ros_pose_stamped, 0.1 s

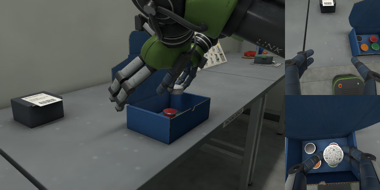R 588 -41 114, 44 0 -90, 0 -100 0, 42, tips 0 -29 145, 12 29 147, -12 31 146. L 481 257 181, 57 -9 -82, -15 -99 0, 96, tips 0 57 146, 12 -55 146, -12 -56 146. Base. Camera 196 594 317, 61 -73 -30, -76 -65 1
right_pose: {position: {x: 0.5882, y: -0.0413, z: 0.1140}, orientation: {x: -0.974, y: -0.002, z: -0.225, w: 0.000}}
right_gripper: {position: 0.0422}
right_thumb: {thumb_x: 0.0000, thumb_y: -0.0293, thumb_z: 0.1449}
right_index: {index_x: 0.0115, index_y: 0.0293, index_z: 0.1465}
right_middle: {middle_x: -0.0115, middle_y: 0.0306, middle_z: 0.1463}
left_pose: {position: {x: 0.4813, y: 0.2575, z: 0.1805}, orientation: {x: 0.951, y: -0.072, z: 0.301, w: 0.024}}
left_gripper: {position: 0.0956}
left_thumb: {thumb_x: 0.0000, thumb_y: 0.0570, thumb_z: 0.1457}
left_index: {index_x: 0.0115, index_y: -0.0554, index_z: 0.1465}
left_middle: {middle_x: -0.0115, middle_y: -0.0560, middle_z: 0.1464}
base: {forward: 0.0000, left: 0.0000, turn_left: 0.000}

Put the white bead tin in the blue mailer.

right_pose: {position: {x: 0.5929, y: -0.0426, z: 0.1002}, orientation: {x: -0.977, y: -0.002, z: -0.213, w: 0.001}}
right_gripper: {position: 0.0268}
right_thumb: {thumb_x: 0.0000, thumb_y: -0.0159, thumb_z: 0.1416}
right_index: {index_x: 0.0115, index_y: 0.0171, index_z: 0.1435}
right_middle: {middle_x: -0.0115, middle_y: 0.0169, middle_z: 0.1432}
left_pose: {position: {x: 0.4813, y: 0.2573, z: 0.1806}, orientation: {x: 0.951, y: -0.072, z: 0.301, w: 0.024}}
left_gripper: {position: 0.0957}
left_thumb: {thumb_x: 0.0000, thumb_y: 0.0571, thumb_z: 0.1455}
left_index: {index_x: 0.0115, index_y: -0.0557, index_z: 0.1464}
left_middle: {middle_x: -0.0115, middle_y: -0.0558, middle_z: 0.1463}
base: {forward: -0.0001, left: 0.0000, turn_left: 0.000}
